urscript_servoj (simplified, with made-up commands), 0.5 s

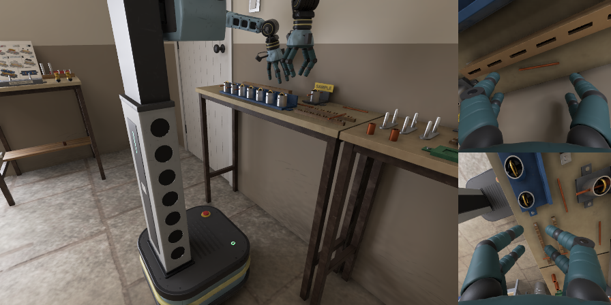R joints 116 50 -126 125 -84 68 -92, 384 -174 961, 0 1 -100, 94 -33 -1, 32, tips 19 -24 131, 19 24 131, -19 24 131, -19 -24 131. L joints 82 28 -97 85 -106 67 129, 555 80 901, 23 -10 -97, 39 92 0, 106, tips 19 61 131, 19 -61 131, -19 -61 131, -19 61 131. Torso joints 731. Base. Camera -314 -755 1063, 51 74 -43, 82 -57 -1
right: servoj([2.0327, 0.8641, -2.1918, 2.1771, -1.4616, 1.1893, -1.6081])
right: rq_move(182)
right: set_thumb([0.019, -0.024, 0.131])
right: set_index([0.019, 0.024, 0.131])
right: set_middle([-0.019, 0.024, 0.131])
right: set_ring([-0.019, -0.024, 0.131])
left: servoj([1.4315, 0.4890, -1.7003, 1.4914, -1.8432, 1.1653, 2.2451])
left: rq_move(12)
left: set_thumb([0.019, 0.061, 0.131])
left: set_index([0.019, -0.061, 0.131])
left: set_middle([-0.019, -0.061, 0.131])
left: set_ring([-0.019, 0.061, 0.131])
set_torso([0.731])
set_base([0.000, 0.000, 0.0000])

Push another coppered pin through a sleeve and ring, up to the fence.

right: servoj([2.0332, 0.8650, -2.1919, 2.1783, -1.4619, 1.1893, -1.6077])
right: set_index([0.019, 0.023, 0.131])
right: set_middle([-0.019, 0.024, 0.130])
left: servoj([1.3615, 0.4100, -1.7249, 1.3587, -1.9558, 1.0978, 2.4541])
left: rq_move(13)
left: set_ring([-0.019, 0.060, 0.131])
set_base([0.000, 0.000, -0.0002])
